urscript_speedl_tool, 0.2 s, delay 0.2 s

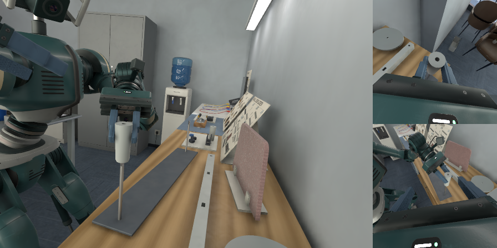R -237 17 352, 54 44 72, 83 -15 -54, 110. L -114 133 416, 17 58 -80, -98 0 -21, 32. Base. Camera 337, 2 22 97, 99 -11 0

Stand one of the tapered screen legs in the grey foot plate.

speedl(in_tool([0.000, 0.000, 0.000, 0.00, 0.00, 0.00]), a=5) # right
rq_move(0) # right
speedl(in_tool([-0.014, 0.000, 0.010, 0.00, 0.00, 0.00]), a=5) # left
rq_move(194) # left
set_base([0.000, 0.000, 0.00])
